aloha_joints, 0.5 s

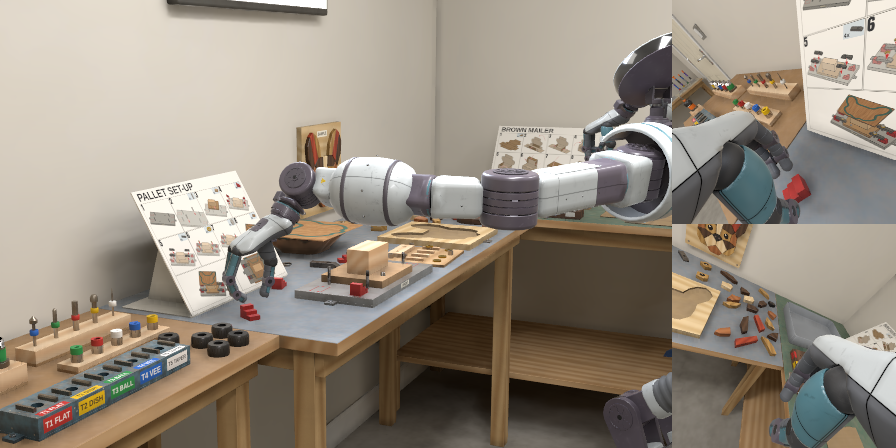R joints -28 97 88 135 81 -83 53, 569 -333 224, -1 0 -100, 100 -1 -1, 14, tips 22 34 153, 23 82 155, 8 55 93. L joints 134 97 -97 69 56 -72 61, 487 1038 59, 0 0 -100, -11 -99 0, 38, tips 21 -29 153, 34 -87 154, 9 -88 154. Torso joints 292. Base. Camera -1091 2110 555, 76 -63 -18, -64 -77 -1
[2.344, 1.689, -1.689, 1.213, 0.985, -1.249, 1.070, 0.32, 0.021, -0.029, 0.153, 0.034, -0.087, 0.154, 0.009, -0.088, 0.154, -0.481, 1.700, 1.540, 2.356, 1.411, -1.448, 0.931, 0.11, 0.022, 0.034, 0.153, 0.023, 0.082, 0.155, 0.008, 0.055, 0.093, 0.292, 0.000, 0.000, 0.000]

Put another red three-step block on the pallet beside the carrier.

[2.307, 1.668, -1.720, 1.181, 0.998, -1.209, 1.126, 0.32, 0.021, -0.029, 0.153, 0.034, -0.087, 0.154, 0.009, -0.088, 0.154, -0.480, 1.700, 1.541, 2.357, 1.412, -1.448, 0.931, 0.12, 0.022, 0.034, 0.153, 0.023, 0.082, 0.154, 0.008, 0.055, 0.092, 0.292, 0.000, 0.000, 0.000]
